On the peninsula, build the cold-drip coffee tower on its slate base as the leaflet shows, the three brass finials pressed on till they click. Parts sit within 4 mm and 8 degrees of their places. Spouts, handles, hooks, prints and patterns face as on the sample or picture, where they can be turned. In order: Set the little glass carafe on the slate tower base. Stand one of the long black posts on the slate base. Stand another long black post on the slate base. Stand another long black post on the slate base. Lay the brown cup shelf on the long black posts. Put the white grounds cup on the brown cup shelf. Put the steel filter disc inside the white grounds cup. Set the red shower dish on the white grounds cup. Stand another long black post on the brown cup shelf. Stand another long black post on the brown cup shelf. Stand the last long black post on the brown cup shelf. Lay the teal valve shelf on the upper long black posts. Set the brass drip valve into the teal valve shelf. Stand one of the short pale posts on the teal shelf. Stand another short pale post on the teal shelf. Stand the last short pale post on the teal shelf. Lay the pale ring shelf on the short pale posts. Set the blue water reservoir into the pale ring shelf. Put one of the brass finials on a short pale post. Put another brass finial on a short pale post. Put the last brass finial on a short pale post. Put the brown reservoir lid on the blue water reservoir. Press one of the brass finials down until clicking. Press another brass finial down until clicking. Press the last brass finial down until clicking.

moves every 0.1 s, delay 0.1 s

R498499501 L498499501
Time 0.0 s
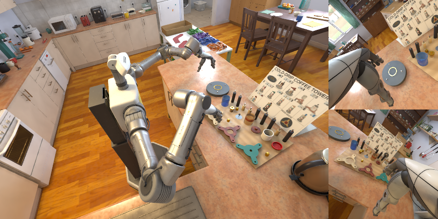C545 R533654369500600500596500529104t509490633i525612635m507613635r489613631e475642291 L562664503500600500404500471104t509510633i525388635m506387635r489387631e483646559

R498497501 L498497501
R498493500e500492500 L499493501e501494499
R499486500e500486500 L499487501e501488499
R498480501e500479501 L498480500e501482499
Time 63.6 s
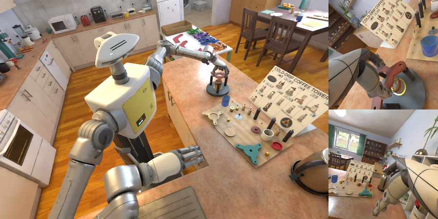C545 R501631311545577545585448504104t509490633i525612635m507613635r489613631e392646246 L595694518501600504403500525072t512493634i526408636m507402635r489453560e484628536

L498506499t500476498m500515498
L499510500t500476498
L499511500t500475498e503504499
L499509500t500475498e503503499
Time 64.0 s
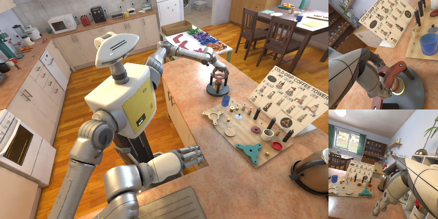C545 R501631311545577545585448504104t509490633i525612635m507613635r489613631e392646246 L595698518501600504403500525072t512493634i526407636m507402635r489453560e485630536

L499505500t499475498e500501500
L498503500t499475498
Lt499475498
Lt499475498i500509500
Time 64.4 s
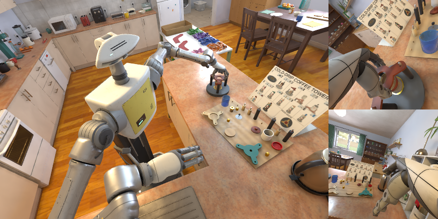C545 R501631311545577545585448504104t509490633i525612635m507613635r489613631e392646246 L595701518501600504403501525072t512493634i526407636m507402635r489453560e485631535

Lt499475498
Lt499474497m500516498
L499500500t499474497
Lt499487500i499504500m500508500
L499499500t500500501i499500500m499500500
Lt500501500i500499500m500499500
Lm500499500
L498498500t500500499i500499500m500499500
Li500498500m500499500
Lt499505500i500494500m500495500
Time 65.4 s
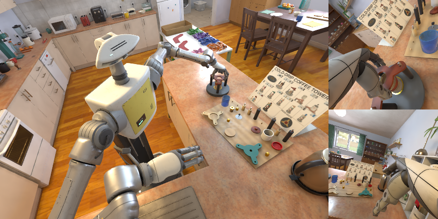C545 R501631311545577545585448504104t509490633i525612635m507613635r489613631e392646246 L595701518501600504403500525076t511495634i526406636m507400635r489453560e485631536

L499497500t499508500i500490500m500491500r500502505
L499494500i500491500m500493500
L499489500i499495500m500497500r500501506
L499482497m500501500r500501506
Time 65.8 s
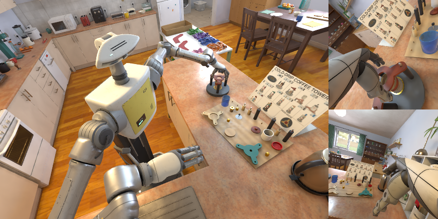C545 R501631311545577545585448504104t509490633i525612635m507613635r489613631e392646246 L595699518501600504403500525092t510502633i526396636m507392635r489455565e485630536

L501475493m500502500r500501505
L503475484m500502500r500502504
L507478472r500501502
L512482461500499500500
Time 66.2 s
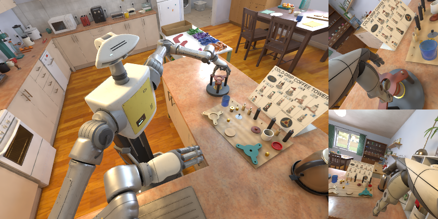C545 R501631311545577545585448504104t509490633i525612635m507613635r489613631e392646246 L596690513502600504403501525092t510503633i525395636m507394635r489457571e485627536

L515488453500498500500
L516493448499498500500
L515498447499498500500
L515500448499498500500
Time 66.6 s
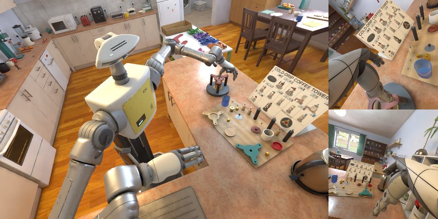C545 R501631311545577545585448504104t509490633i525612635m507613635r489613631e392646246 L603686493501600503403500522092t510503633i525395636m507394635r489457571e495626534

L515502448499498499500
L515503447499498499500
L515503448499498500500
L516502447499498500500
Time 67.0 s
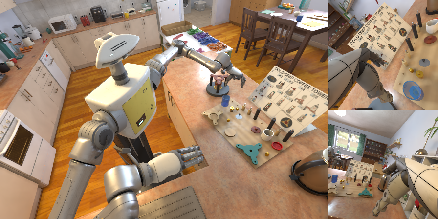C545 R501631311545577545585448504104t509490633i525612635m507613635r489613631e392646246 L610688471501600503402500519092t510503633i525395636m507394635r489457571e511627528

L516503448
L516503447499499499500
L515502447499498499500
L515502447499498500500
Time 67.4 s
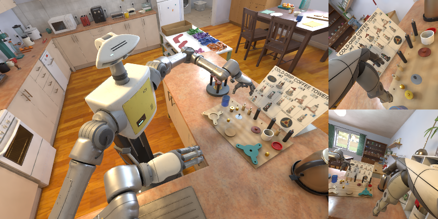C545 R501631311545577545585448504104t509490633i525612635m507613635r489613631e392646246 L617690448501600503401500516092t510503633i525395636m507394635r489457571e527638517

L516502447499498500500
L516503447499498500500
L515503448499498499500
L515504448499498499500
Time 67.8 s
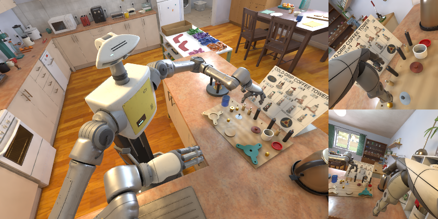C545 R501631311545577545585448504104t509490633i525612635m507613635r489613631e392646246 L624691426500600502401499513092t510503633i525395636m507394635r489457571e542651500

L515504448
L515505450499499500500
L514507453499498500500
L513514457499498499500
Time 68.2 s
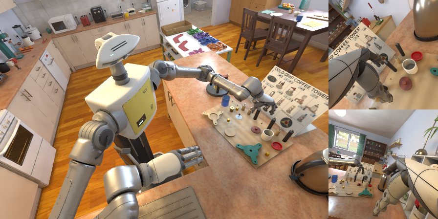C545 R501631311545577545585448504104t509490633i525612635m507613635r489613631e392646246 L631694404499600501401499511092t510503633i525395636m507394635r489457571e552658480

L511523463
L509529470499499499500
L507530476
L505525482
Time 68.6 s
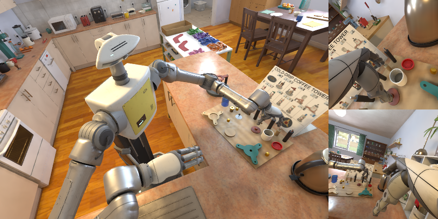C545 R501631311545577545585448504104t509490633i525612635m507613635r489613631e392646246 L636703388499600500400499509092t510503633i525395636m507394635r489457571e556663463

L503519489
L501511495e500501491
hold
hold
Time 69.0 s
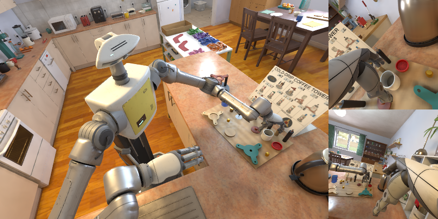C545 R501631310545577546585448504104t509490633i525612635m507613635r489613631e392646246 L637710383500600500400500509092t510503633i525395636m507394635r489457571e556666456

L499500502
hold
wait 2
L500500502
L500500503
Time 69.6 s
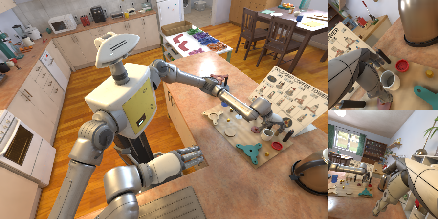C545 R501631311545577546585448504104t509490633i525612635m507613635r489613631e392646246 L637711383500600500400500509092t510503633i525395636m507394635r489457571e556666456

hold
hold
hold
L499504501t501495501i500502500m500503500
L498509500t501491501i500506500m500507500
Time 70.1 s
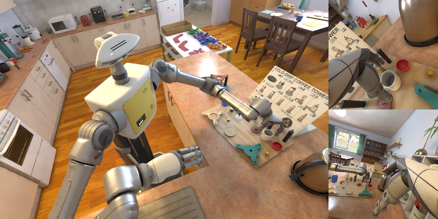C545 R501631311545577546585448504104t509490633i525612635m507613635r489613631e392646246 L638711384500600500400500509092t510503633i525395636m507394635r489457571e556666456

L498512500t502489500i500509500m500510500
L498513500t502490500i500510500m500511500
L499511501t502491500i500511500m500511500
L499509501t502491500i500511500m500511500
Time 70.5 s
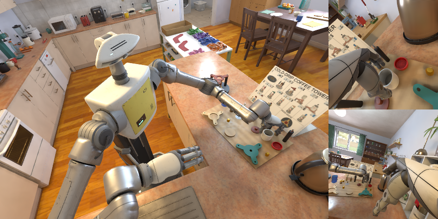C545 R501631311545577546585448504104t509490633i525612635m507613635r489613631e392646246 L637716383500600500400500509071t512492634i525404636m507404635r489457571e555668455

L499506501t502490500i500510500m500511500
L499504501t499500500i500500499m500501500
Lt500494499i500502499m500503499r500500499
Lt501486498i500506499m500506498r500500497
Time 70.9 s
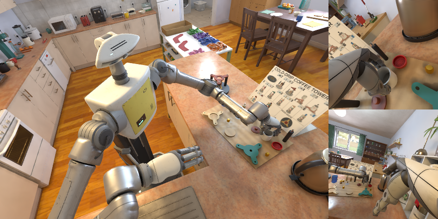C545 R501631311545577546585448504104t509490633i525612635m507613635r489613631e392646246 L637719384500600500400500509054t513485634i525414635m507414635r489457571e554670455

Lt501479497i499510500m499511498
Lt501482497i499509499r500500497
Lt501481497i499511499m500512498r500500497
Lt501481496r500500497
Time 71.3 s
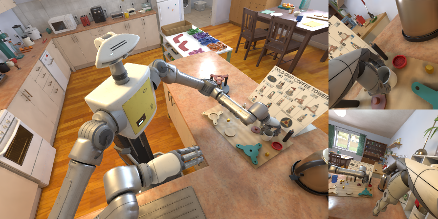C545 R501631311545577546585448504104t509490633i525612635m507613635r489613631e392646246 L637719384500600500400500509049t513481634i525416635m506416635r489457568e554670455

Lt501480497r500499497
L499493501t501480496r500499497
L498485503t501480496r500499497
L497476510500499500500t501479496r500499497
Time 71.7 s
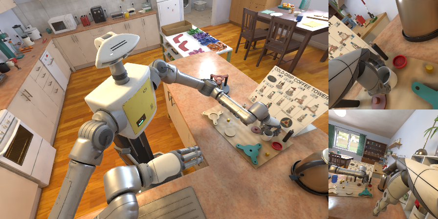C545 R501631311545577546585448504104t509490633i525612635m507613635r489613631e392646246 L637719384500600500400500508049t513482634i526417635m507416635r489456564e554669455

L494470519t501480496
L490467529500498500500t501480496r500499498
L488466539500497500500t501480496r500499499e498485536
L486470546500496501500t501480496r500499499
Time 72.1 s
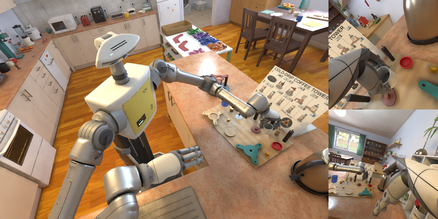C545 R501631311545577546585448504104t509490633i525612635m507613635r489613631e392646246 L635707391501600500400501507049t513482634i526417635m507416635r489455561e554666463

L484475550500495501500t501480496
L483479552500495501500t501480496
L483481553500495500500t501480496
L483485554501495500500t501480496
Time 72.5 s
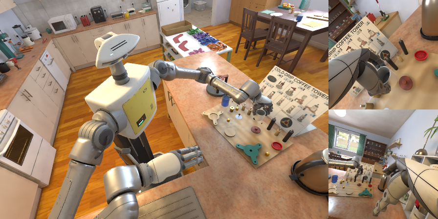C545 R501631311545577546585448504104t509490633i525612635m507613635r489613631e392646246 L629696411501600500400501500049t513482634i526417635m507416635r489454560e549660482

L483488555501494501500t501480496
L482490555500494501500t501480496e476480541
L482491555500495501500t501480496
L482491555500495501500t501480496
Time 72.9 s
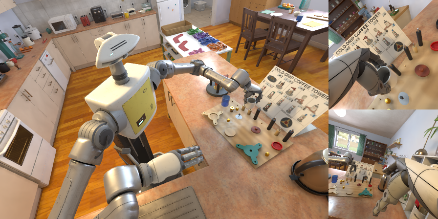C545 R501631311545577546585448504104t509490633i525612635m507613635r489613631e392646246 L622691433501600500400501492049t513482634i526417635m507416635r489454560e540654500

L482491555501494500500t501480496
L482491554501494500500t501480496
L482492554500494500500t501480496
L483491554500495500500t501480496
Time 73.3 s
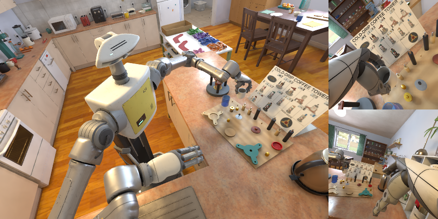C545 R501631311545577546585448504104t509490633i525612635m507613635r489613631e392646246 L615687457501600500401501484049t513482634i526417635m507416635r489454560e526644516

L483491554501495500500t501480496
L482491554501494500500t501480496
L482492553501494500500t501480496
L482492553501495501500t501480496
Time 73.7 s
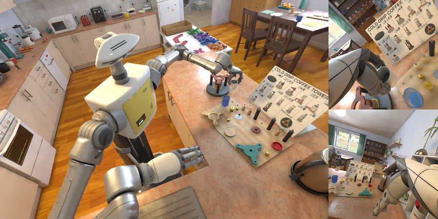C545 R501631311545577546585448504104t509490633i525612635m507613635r489613631e392646246 L608684480501600499403501476049t513482634i526417635m507416635r489454560e510635527

L482492554500495501500t501480496
L482496554500494500500t501480496
L483500552501494500500t501480496
L485503546501495500500t501480496e475503505
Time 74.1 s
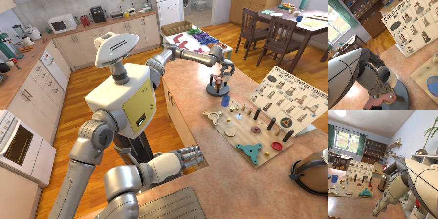C545 R501631311545577546585448504104t509490633i525612635m507613635r489613631e392646246 L601681502501600499405501469049t513482634i526417635m507416635r489454560e495635533

L487505538501496500500t501480496e479501504
L490506527t501480496
L494505517t501480496
L496503508t501480496
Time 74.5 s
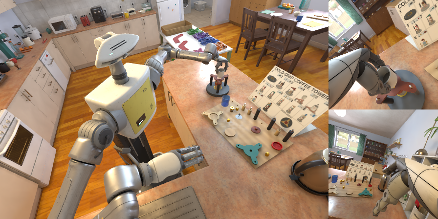C545 R501631311545577546585448504104t509490633i525612635m507613635r489613631e392646246 L596684520501600500407501464049t513482634i526417635m507416635r489454560e485637534

L498500503t501480496
Lt501480496
Lt501480496
L498499499t501480496
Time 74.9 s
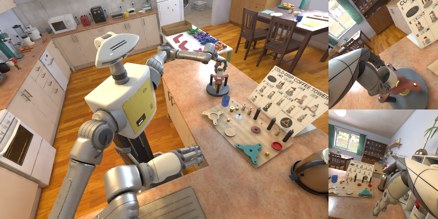C545 R501631311545577545585448504104t509490633i525612635m507613635r489613631e392646246 L596684521501600500407501464049t513482634i526417635m507416635r489454560e485637534

Lt501480496
L498499498t501480496
Lt501480496
Lt501480496
L498498499t501480496
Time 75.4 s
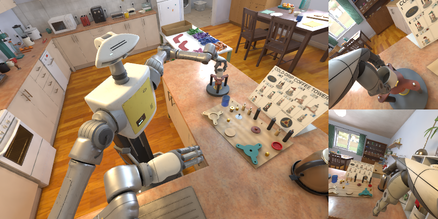C545 R501631311545577545585448504104t509490633i525612635m507613635r489613631e392646246 L595684521501600500407501464049t513482634i526417635m507416635r489454560e485637534

Lt501480496
Lt501480496
L499500500t501480496
L500502500t501480496
L500503499499500499500t501480496
L499504499t501480496
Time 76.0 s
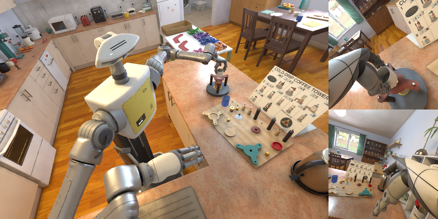C545 R501631311545577545585448504104t509490633i525612635m507613635r489613631e392646246 L596685521501600500407501464049t513482634i526417635m507416635r489454560e485637534

L499505500t501480496
L499505500t501480496
L498505500t501480496
L498507500t501480496
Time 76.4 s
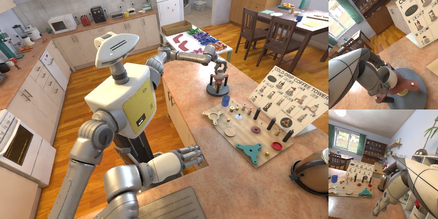C545 R501631311545577545585448504104t509490633i525612635m507613635r489613631e392646246 L596688520502600499407501464049t513482634i526417635m507416635r489454560e484639534

L498508500t501480496
L499507499t501480496
L499504499t501480496
L499501500t501480496
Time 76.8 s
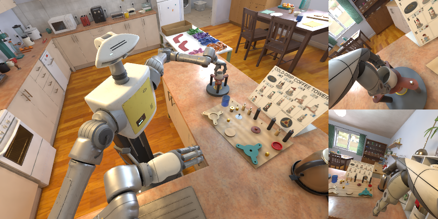C545 R501631311545577545585448504104t509490633i525612635m507613635r489613631e392646246 L596691520502600499407501464049t513482634i526417635m507417635r489454560e484641533

Lt501480496
Lt501480496
Lt501480496
Lt500489499i499506499m500506499
Lt500499500i500501500m500501500
L499499500t500501500i500499500m500499500
hold
Lt500500499i500499500m500499500
Lt500501500i500499500m500499500
L498498500t499504500i500495500m500495500
L498497500t499508500i500493500m500493500r500502505
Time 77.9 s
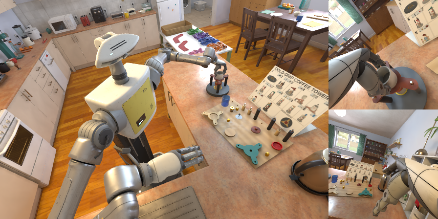C545 R501631311545577545585448504104t509490633i525612635m507613635r489613631e392646246 L596691520502600499407501464054t513485634i526415635m507414635r489454560e484641533

L499495500t499505500r500503507
L499490500r500503507
L499485500r500501506
L498482499r500500504
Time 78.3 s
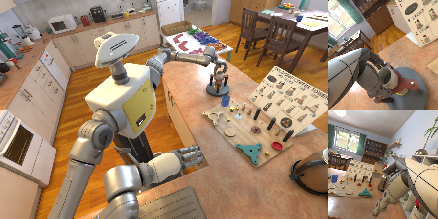C545 R501631311545577545585448504104t509490633i525612635m507613635r489613631e392646246 L596689521502600499407501464067t512491634i526408636m507408635r489457567e484640534

L498481499
L498484500r500500502
L499489500r500500501
L499494500
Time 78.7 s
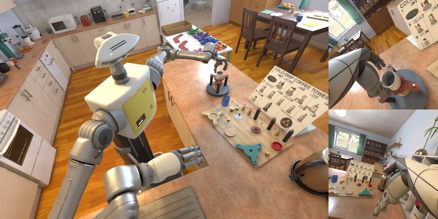C545 R501631311545577546585448504104t509490633i525612635m507613635r489613631e392646246 L595682520502600499407501464067t512491634i526408636m507408635r489457571e484637534

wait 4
L499499500
L499498501
hold
L499499500
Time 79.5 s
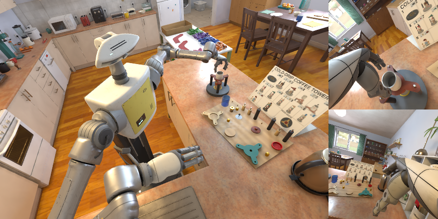C545 R501631311545577545585448504104t509490633i525612635m507613635r489613631e392646246 L596681521502600499407501464067t512491634i526408636m507408635r489457571e485637534

hold
hold
Lt500501501i499497501m499504499
Lt499507501i496491501m498520490
Lt498514501i493485500m499541468
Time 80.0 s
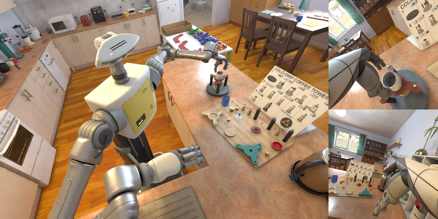C545 R501631311545577545585448504104t509490633i525612635m507613635r489613631e392646246 L596681521502600499407501464067t512491634i526406636m507410635r489457571e485637534

Lt498517499i493484498m500537456
Lt498512498i494490498m502522458
hold
hold
